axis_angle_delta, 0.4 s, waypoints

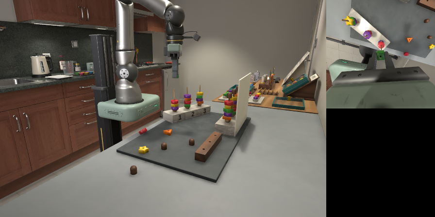R 385 -115 208, 1 0 -100, 33 -94 0, 22. Base. Camera 761 -892 314, -47 84 -28, 87 49 -2

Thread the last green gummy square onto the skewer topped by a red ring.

position: -0.4 -0.2 -3.0; rotation: 0.05 -0.09 -0.99 0.2; gripper: 2.0
base: 0.0 0.0 0.0
